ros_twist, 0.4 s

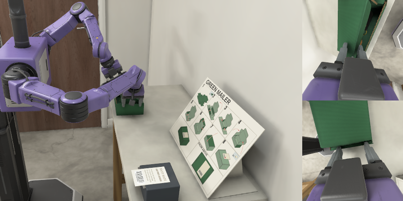R 531 -93 953, 0 48 -88, 100 0 0, 70. L 488 38 996, 47 1 -88, -88 -1 -47, 33. Base. Camera 383 -1321 1606, 17 87 -46, 98 -17 6

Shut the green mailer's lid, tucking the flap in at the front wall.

right_twist: {linear: {x: 0.000, y: 0.000, z: 0.000}, angular: {x: 0.00, y: 0.00, z: 0.00}}
right_gripper: {position: 0.070}
left_twist: {linear: {x: -0.004, y: 0.001, z: -0.014}, angular: {x: -0.01, y: -0.06, z: 0.00}}
left_gripper: {position: 0.032}
cmd_vel: {linear: {x: 0.000, y: 0.000}, angular: {z: 0.000}}
